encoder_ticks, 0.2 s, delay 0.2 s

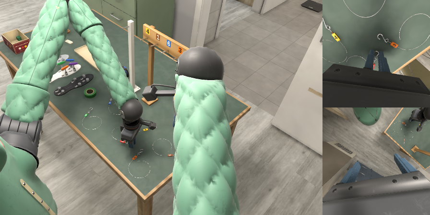R joints 131 28 -90 106 -47 98 -97, 550 22 486, -6 2 -100, 3 100 2, 98. L joints -21 121 2 144 91 -54 34, 445 371 30, 0 0 -100, -45 -89 0, 14. Torso joints 570. Camera 429 -377 1006, 12 69 -71, 99 -12 5
3533,2370,1029,3252,1518,3158,942,98,1814,3429,2075,3691,3089,1429,2431,14,570

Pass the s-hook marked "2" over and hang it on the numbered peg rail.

3475,2340,1020,3196,1611,3119,986,71,1957,3415,2065,3689,3214,1386,2343,0,569
